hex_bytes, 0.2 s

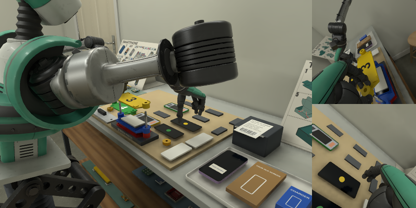R 111 350 769, 2 100 0, 77 -2 64, 81, tips 15 -1 125, 24 95 126, 6 95 126, -10 40 66, -22 39 59. L -158 275 855, 14 98 -12, -74 19 65, 17, tips 15 -29 125, 24 -60 126, 6 -62 125, -10 -43 56, -21 -40 52. Base. Camera 437, -1 37 93, 100 3 0

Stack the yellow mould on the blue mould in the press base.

80080080080080080029380080080080080080080080080080080080080080080080280281280681F808FB1800800800800800800800800800800800800800800800800800800
